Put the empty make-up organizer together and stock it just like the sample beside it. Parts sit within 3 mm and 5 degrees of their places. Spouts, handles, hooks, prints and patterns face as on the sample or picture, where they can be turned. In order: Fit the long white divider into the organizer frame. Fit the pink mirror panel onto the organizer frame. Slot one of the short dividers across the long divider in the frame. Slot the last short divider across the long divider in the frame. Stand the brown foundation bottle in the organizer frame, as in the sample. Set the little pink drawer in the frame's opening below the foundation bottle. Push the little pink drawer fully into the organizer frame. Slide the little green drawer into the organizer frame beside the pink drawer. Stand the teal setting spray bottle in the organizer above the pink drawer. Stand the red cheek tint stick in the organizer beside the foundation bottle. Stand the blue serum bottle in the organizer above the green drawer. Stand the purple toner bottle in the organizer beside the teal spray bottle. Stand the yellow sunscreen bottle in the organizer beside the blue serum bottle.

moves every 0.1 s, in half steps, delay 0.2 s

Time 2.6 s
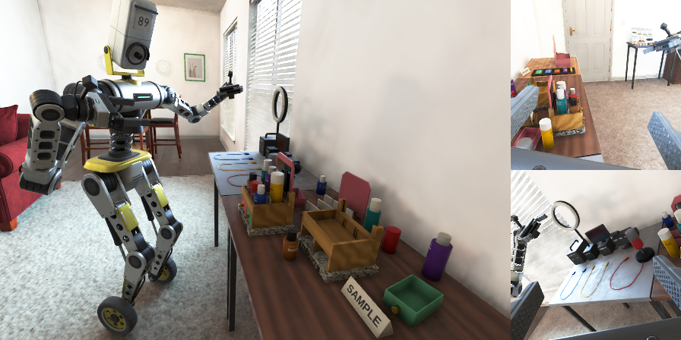C519 R415525441568510572564539434110e341577425 L469511580508507401403523494110e406551640

hold
hold
hold
B500500497
B501500491
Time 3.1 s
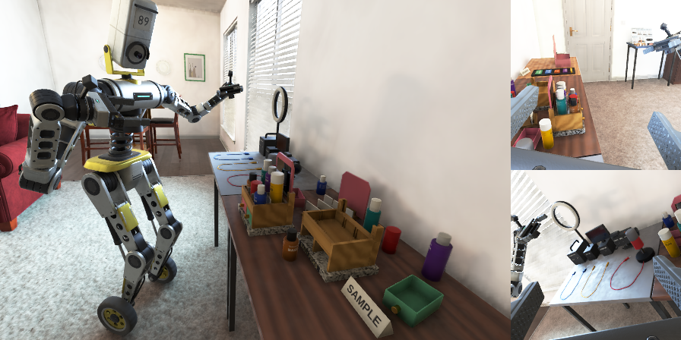C519 R415525441568510572564539434110e341577425 L469511580508507401403523494110e406550640

B502500482
B503500472
L501500498 B504500462
R498500499 B505500453
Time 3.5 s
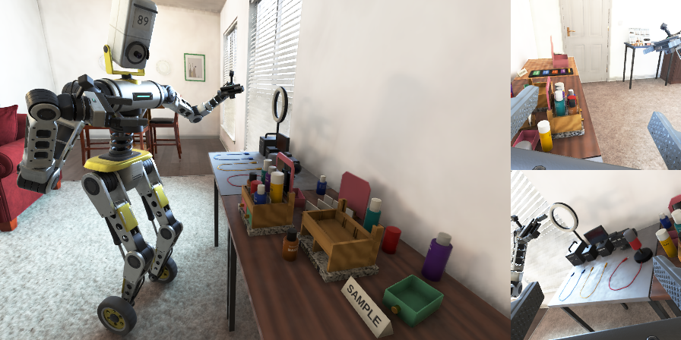C519 R413525439570510570562539432110e339577425 L470511577505507400403523497110e410550639

L501500498 B506500446
B506499439
B507499433
R498500499 B508499428
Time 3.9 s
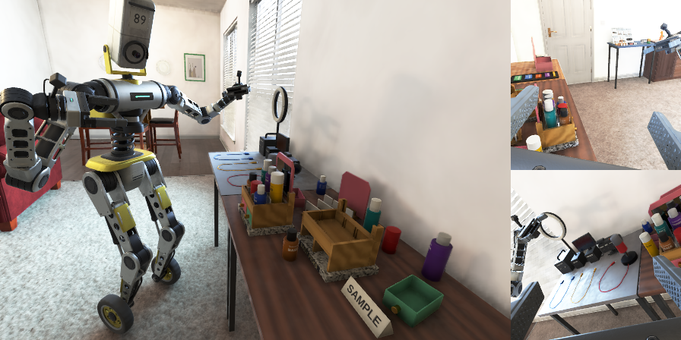C519 R403525432579510560553539424110e327577428 L478511560492507401403523510110e426550630

L501500498 B508500424
B508500421
B508500418
B509499417
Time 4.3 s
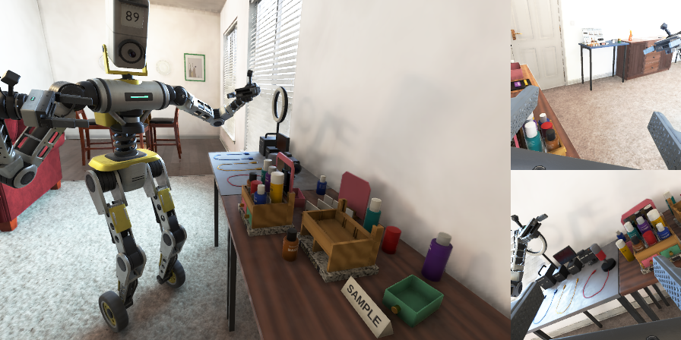C519 R385525423590510543536539415110e310577435 L486512533471507405407522530110e449550612

B509499418
B509499419
R500498500 B508499421
B507499425
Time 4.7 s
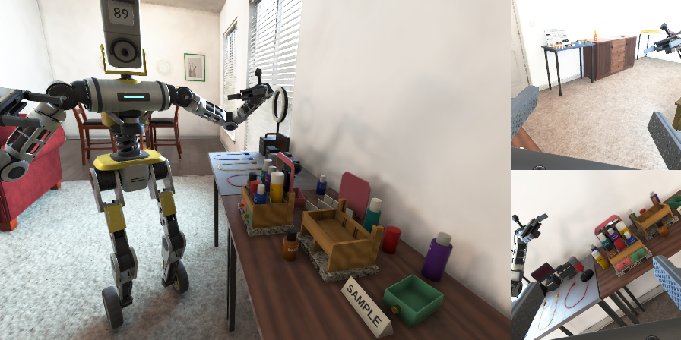C519 R362525418598510519514539409110e293577448 L487512500449507414417522551110e471550586

B507500430
B507500436
B506500442
B505500449
